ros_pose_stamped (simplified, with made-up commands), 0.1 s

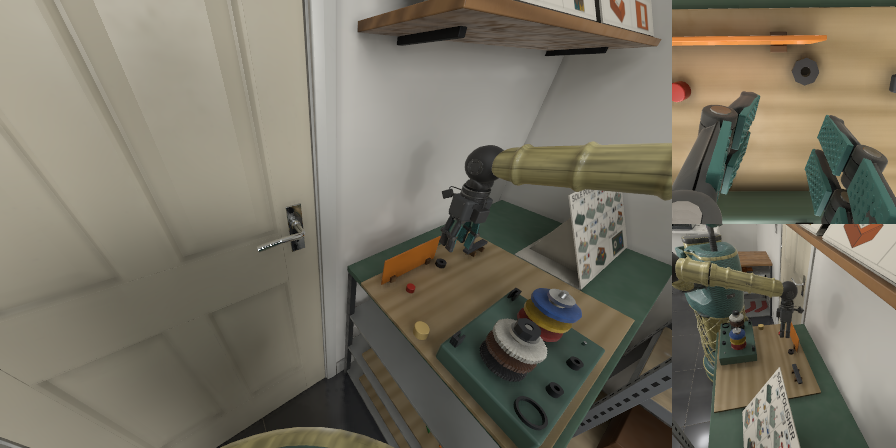R 755 28 153, 0 0 -100, 71 -70 0, 50. Camera 125 47 562, 70 45 -56, 54 -84 0
pose: {position: {x: 0.7553, y: 0.0281, z: 0.1525}, orientation: {x: -0.922, y: -0.387, z: 0.000, w: 0.002}}
gripper: {position: 0.0497}

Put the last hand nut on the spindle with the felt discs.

pose: {position: {x: 0.7777, y: 0.0396, z: 0.1153}, orientation: {x: -0.848, y: -0.531, z: -0.004, w: -0.002}}
